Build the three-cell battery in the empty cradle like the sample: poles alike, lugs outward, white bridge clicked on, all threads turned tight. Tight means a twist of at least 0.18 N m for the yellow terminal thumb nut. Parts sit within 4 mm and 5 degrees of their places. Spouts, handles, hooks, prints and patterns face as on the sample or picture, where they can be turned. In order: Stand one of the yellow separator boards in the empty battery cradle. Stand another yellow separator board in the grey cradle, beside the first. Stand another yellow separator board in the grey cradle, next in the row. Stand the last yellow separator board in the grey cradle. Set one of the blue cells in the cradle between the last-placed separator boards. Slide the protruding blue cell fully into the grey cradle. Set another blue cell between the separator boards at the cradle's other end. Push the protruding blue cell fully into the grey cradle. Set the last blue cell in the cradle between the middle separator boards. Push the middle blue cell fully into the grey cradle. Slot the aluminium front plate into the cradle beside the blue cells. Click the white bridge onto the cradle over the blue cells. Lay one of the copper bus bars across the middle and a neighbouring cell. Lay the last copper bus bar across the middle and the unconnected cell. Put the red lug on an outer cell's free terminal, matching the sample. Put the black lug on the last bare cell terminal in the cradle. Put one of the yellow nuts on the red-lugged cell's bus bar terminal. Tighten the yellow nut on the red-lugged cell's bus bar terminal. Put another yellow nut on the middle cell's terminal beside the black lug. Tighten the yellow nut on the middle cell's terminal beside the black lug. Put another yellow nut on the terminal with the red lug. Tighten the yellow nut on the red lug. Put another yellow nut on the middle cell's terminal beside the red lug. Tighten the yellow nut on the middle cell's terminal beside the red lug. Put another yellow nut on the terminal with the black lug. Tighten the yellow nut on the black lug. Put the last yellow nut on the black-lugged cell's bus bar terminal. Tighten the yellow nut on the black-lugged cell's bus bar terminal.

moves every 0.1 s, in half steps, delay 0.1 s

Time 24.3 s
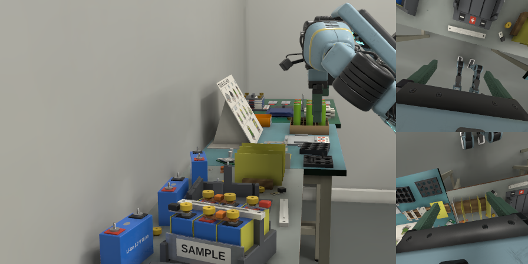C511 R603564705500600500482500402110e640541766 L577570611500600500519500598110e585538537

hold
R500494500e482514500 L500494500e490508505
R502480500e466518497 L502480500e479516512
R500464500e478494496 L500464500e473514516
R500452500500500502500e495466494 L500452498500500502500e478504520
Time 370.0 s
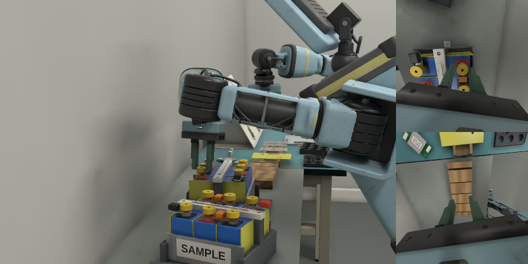C511 R555590722500600500600500495032e631547735 L501605618495599490412500547032e502546546

L500500500513500493500
L500500500510500495500
L500500500506500497500
hold
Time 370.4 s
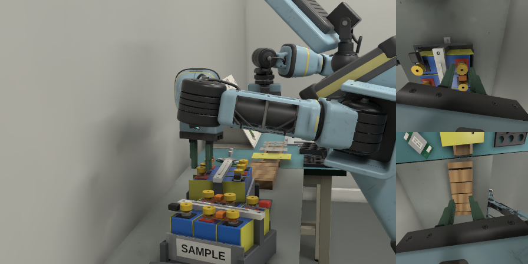C511 R555590722500600500600500495032e631547735 L501605618499600499412500547032e501548540

hold
L500500500500500500468
hold
hold
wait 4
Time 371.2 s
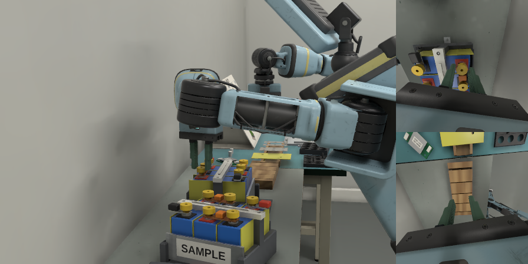C511 R555590722500600500600500495032e631547735 L501605617499600500412500547026e501548540

hold
hold
L500502500
L500504500
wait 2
L500504500500516498500
L500504500500536498500
L500504500500568500500
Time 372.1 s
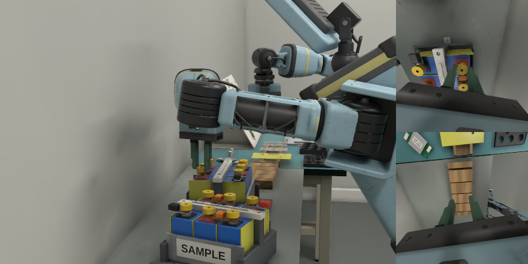C511 R555590722500600500600500495032e631547735 L501605617499600500414500550025e501548540

L500504500500596500500e498508500
L500504500498610500500
L500504500498612500500
L500504500500614500500e498510502
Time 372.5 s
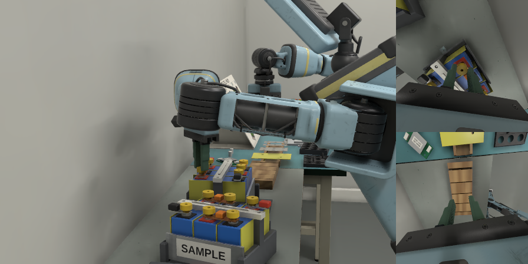C511 R555590722500600500600500495032e631547735 L501605617499600500459500591025e501550540

L500504500500614498500
L500504500498614498500e500504500
L500504500498614500500
L500504498498612500500
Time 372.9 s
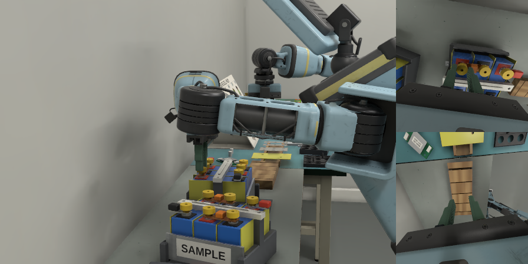C511 R555589722500600500600500495032e631547735 L501605618500600500540500592025e500552539

L500504498498610500500
L500504498498612500500e500504500
Re498504500 L500504498498614500500
L500504498498612500500
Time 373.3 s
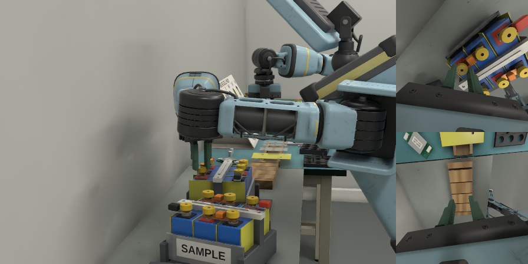C511 R555590722500600500600500495032e631546735 L501605618500600500595500532025e500553539

L500504498498610502500e500504500
L500504498498612502500
L500504498498612500500
L498504498498612500500
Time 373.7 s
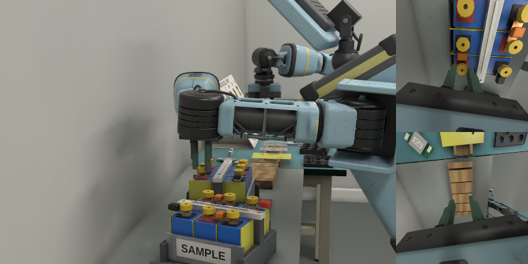C511 R555589722500600500600500495032e631546735 L501605618500600500588500452025e500554540

L498504498500612500500e498502498
Re498508500 L498504498500612500500
L498502498500610500500
L498502498500612500500
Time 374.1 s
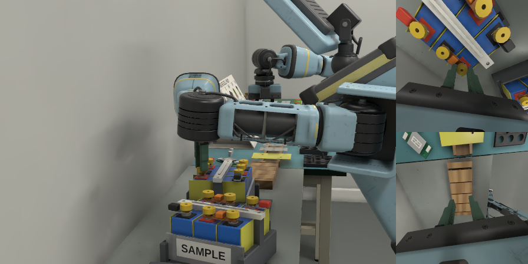C511 R555590722500600500600500495032e631548735 L501605618500600500524500403025e500555540

L498502498500612502500
L498502498498612502500
L498502500498606500500e500500500
L498502500500582500500
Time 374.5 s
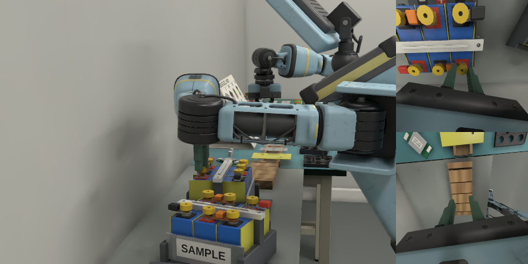C511 R555590722500600500600500495032e631547735 L501605618500600500445500416025e500557540

L498502500500550500500
L498502500500510500500
L498502500500472500510
L498502500500434500508
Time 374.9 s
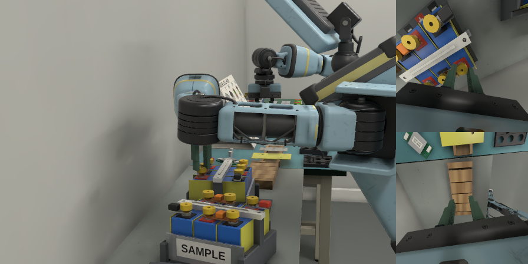C511 R555590722500600500600500495032e631547735 L501605618500600500418500443025e500557540

L500500500500404500500e500494502
L502498500500392502500
L500498500500390502500
L500500500500390500500e500494502
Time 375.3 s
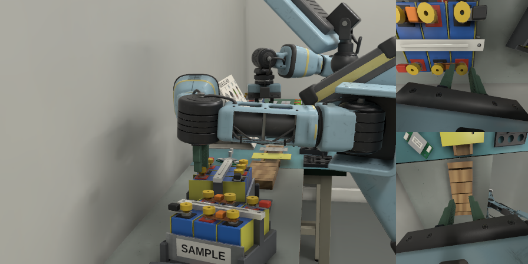C511 R555590722500600500600500495032e631548735 L501605618499600500466500406033e500557540

Re502496500 L500500500500390500500
L500500500500392500500
L500498500502390500500
R500502500 L500502500500390500500
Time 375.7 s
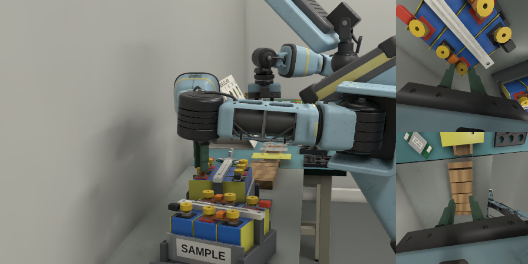C511 R555589722500600500600500495032e631547735 L501605618499600500545500410033e500555540

L500500500500390500500e500494502
L500500500500390500500
L500500500500390500500
L500498500500390500500e502488498
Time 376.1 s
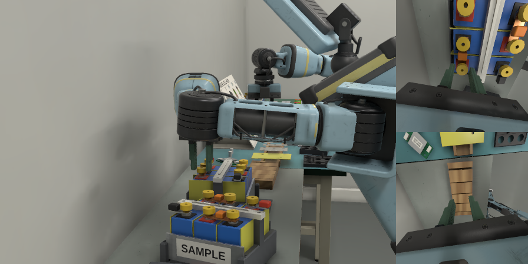C511 R555590722500600500600500495032e631548735 L501605617500600499596500471033e500555540

L500500500500390500500
L500500500502390500500
L502504500500392500500
L500498500500390500500e500492502
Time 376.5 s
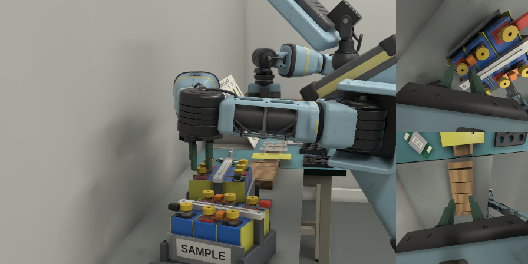C511 R555590722500600500600500495032e631546735 L501605617500600500587500550033e500553540

L500498500500390500500
L500500500500390500500e502486496
L500498500500394502500
L500500500500420500500
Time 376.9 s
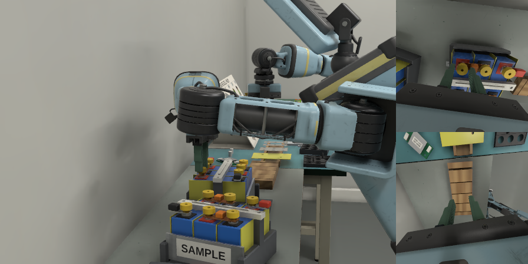C511 R555589722500600500600500495032e631547735 L501605617500600499524501597033e501552540

L500504500500452500467
L500500500500490500500
L500500500500526500500
L500500500500566500500
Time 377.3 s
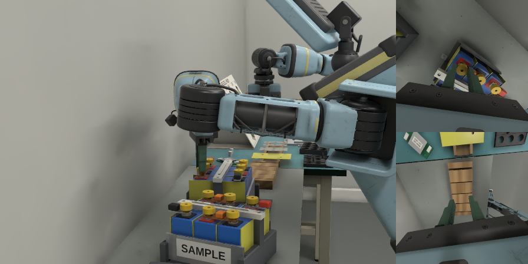C511 R555590722500600500600500495032e631547735 L501605618500600499486501599026e501551540

L500500500500596500500e500502496
L500500500500608500500
L500500500500610500500
L500500498500610500500
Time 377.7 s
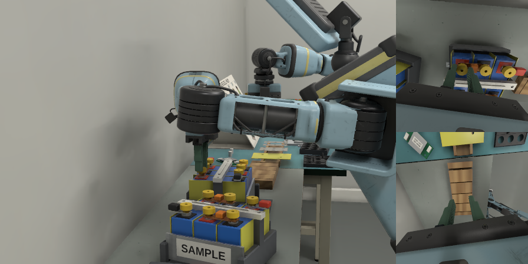C511 R555590722500600500600500495032e631547735 L501605618499600500546501589025e501552540

L500500498500610500500e500502498
L500500498498610500500
L500500498498608500500
L500500498498610500500
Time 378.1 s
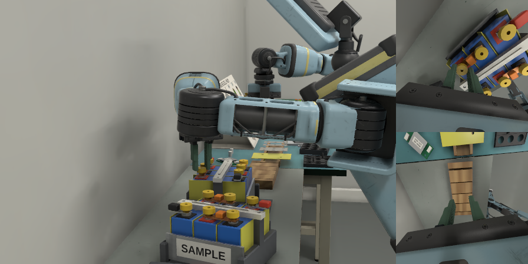C511 R555589722500600500600500495032e631546735 L501605618499600500596501528025e500553540

L500500498498610500500e500500498
L500500498498610500500
L500500498498610500500
L498500498498610500500
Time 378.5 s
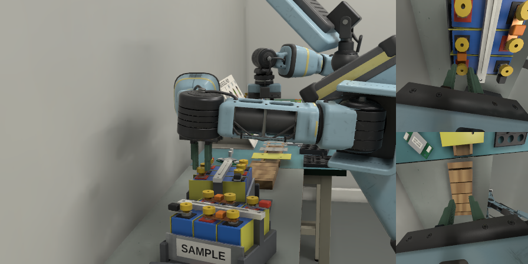C511 R555590722500600500600500495032e631547735 L501605618500600500586500450025e500555540

L498500498498610500500e500500498
L498500498498610500500
L498500498498608500500
L498498498498608500500
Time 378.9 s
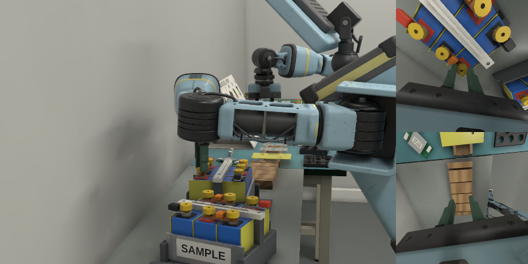C511 R555590722500600500600500495032e631547735 L502605618499600500523500403025e500556540

L498498498498610500500e500500500
L498498498498610500500
L498498500498610500500
L498498500498610500500e500500502
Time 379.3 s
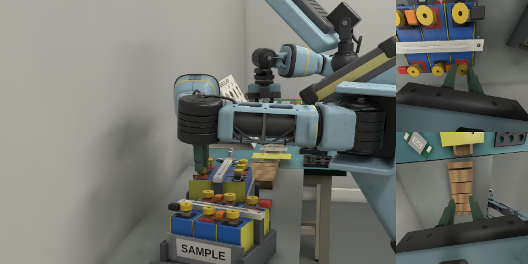C511 R555590722500600500600500495032e631547735 L502605618500600500445500416025e500557540

L498498500500606502500
L498498500500580502500
L498498500500550502500
L498498500500524502500
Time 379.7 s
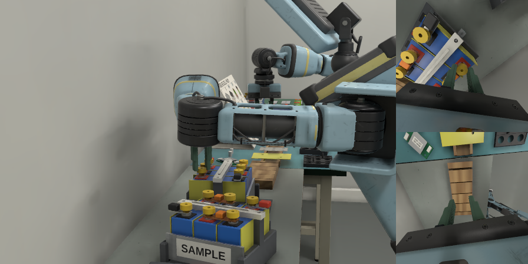C511 R555589722500600500600500495032e631547735 L501605617500600500403500474025e500558540

hold
hold
L498498500500484502500
L498498500500464502510e500492502
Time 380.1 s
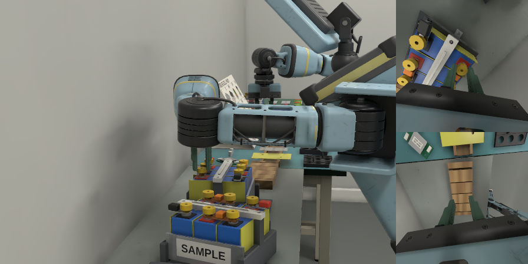C511 R555589722500600500600500495032e631547735 L501605617500600500401500485025e500558540

L498498500500432502507
L500500500500404500500e500494502
L502500500500392500500
L500500500500392500500e500494502
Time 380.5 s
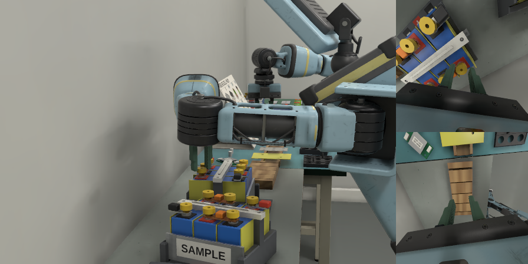C511 R555589722500600500600500495032e631547735 L501605617500600500419500442032e500557540

L500500500500392502500
L500500500500390502500
L502500500500390500500e500496500
L502500500502390500500
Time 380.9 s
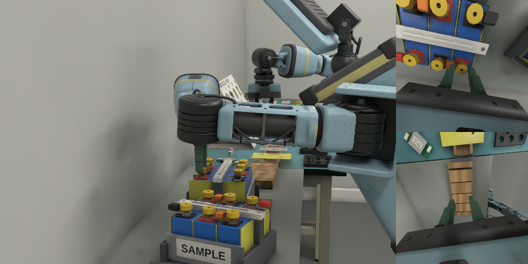C511 R555589722500600500600500495032e631548735 L501605617499600499486499401032e500557540

L500500500500390500500e502490496
L498500500500390500500
L498502500500390500500
L502504500500390500500e500496498
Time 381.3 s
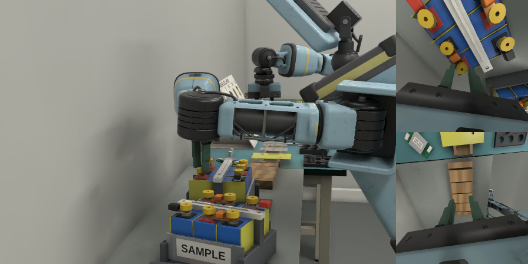C511 R555589722500600500600500495032e631546735 L501605618499600500562500421032e500555540

L500498502500390500500
L500498500500390500500
L500498500500390500500e500494500
L500500500500390500500
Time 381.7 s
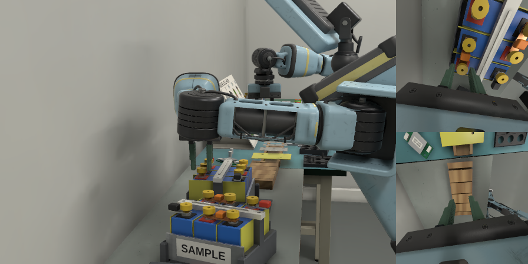C511 R555589722500600500600500495032e631547735 L501605618500600499600500491032e500554540

L500500500500390500500
L500498500500390502500e502488496
L500500500500390502500
L500500500502390500500
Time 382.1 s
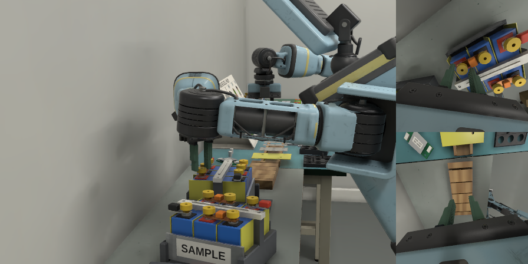C511 R555589722500600500600500495032e631547735 L501605617500600499575501566032e500553540

L500504500502392500500e500498500
L500500500500396500500
L500498500500420500500
L500498500500450500468e500490500
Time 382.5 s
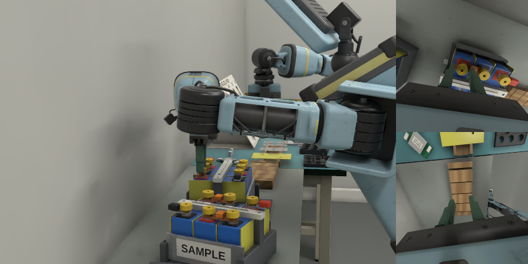C511 R555590722500600500600500495032e631547735 L501605617500600500505501600032e501552540

L500500500500490500500
L502500500500526500500
L502500500500566500500
L502500500500596500500
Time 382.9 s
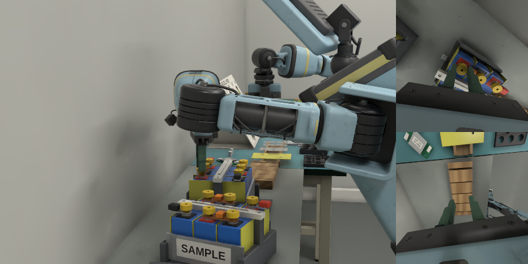C511 R555589722500600500600500495032e631548735 L501605618499600500493500600026e501551540

L502500500500608500500e500504498
L500500500498610500500
L500500498498610500500
L500500498498610500500
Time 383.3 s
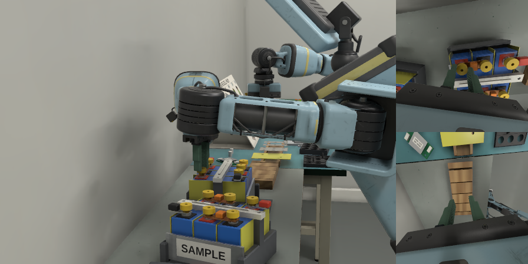C511 R555589722500600500600500495032e631547735 L501605618499600500562500578026e500552540

L500500498498610500500e500500498
L500500498498610500500
L500500498498610500500
L500500498498610500500
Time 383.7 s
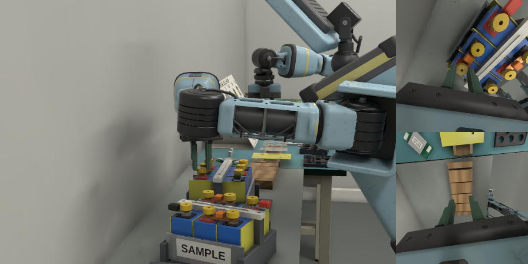C511 R555590722500600500600500495032e631547735 L501605618500600500600500508026e500554540

L500500498498610500500e500502498
L500500498500610500500
L498500498500608500500
L498500498498610500500e500502500
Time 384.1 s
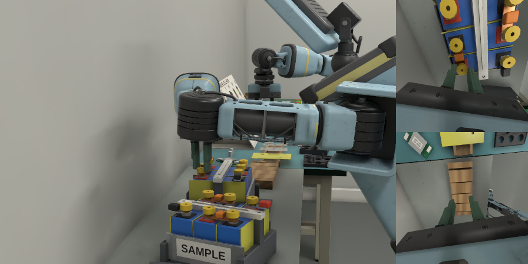C511 R555590722500600500600500495032e631547735 L501605618500600500574500433026e500555540

L498500498498610500500
L498500498498610500500
L498500498500610500500e500500500
L498500498500610500500
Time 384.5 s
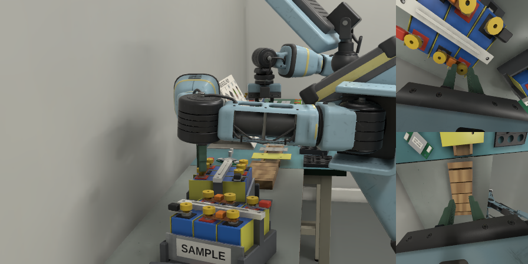C511 R555589722500600500600500495032e631547735 L502605618500600500503500400026e500557540

L498500498498610502500
L498500500498608502500
L498500500500610500500e500500500
L498500500500606500500
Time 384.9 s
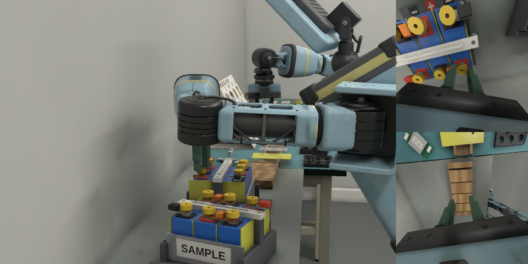C511 R555590722500600500600500495032e631547735 L502605617500600500430500429026e500558540

L498500500498580502500
L498500500500550500500
L498500500500524500500
hold
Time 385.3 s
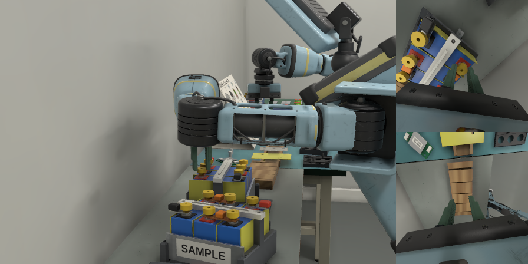C511 R555590722500600500600500495032e631547735 L501605617500600500402500481026e500558540

hold
L498500500500484502500
L498500500500464502510
L498500500500432500507e500494502
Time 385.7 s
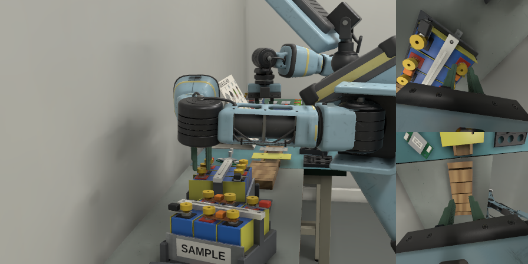C511 R555589722500600500600500495032e631547735 L501605617500600500402500481026e500558540

L500500500500404500500
L502500500500392502500e500494502
L502500500500390502500
L500500500500388500500e500494500
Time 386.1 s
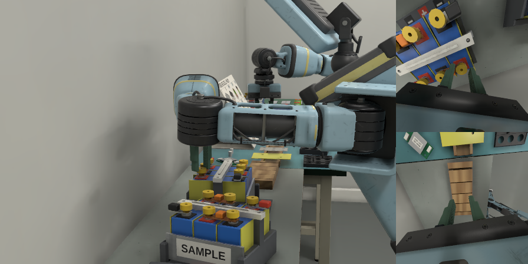C511 R555590722500600500600500495032e631547735 L501605617500600500432499427033e500557540

L500498502502388500500
L500498500500388500500e500494500
L500500500500388500500
L500502500500388500500e500494502
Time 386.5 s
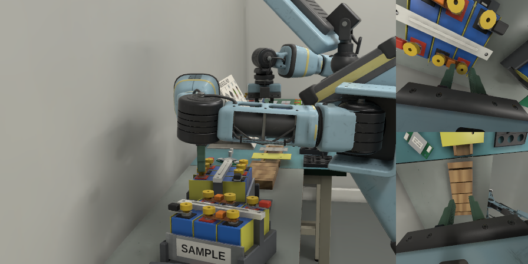C511 R555589722500600500600500495032e631548735 L501605617500600500508500400033e500556540

Re500496500 L500500500500390500500
L500500500500390500500
L500498500500388500500
L500504500500388500500
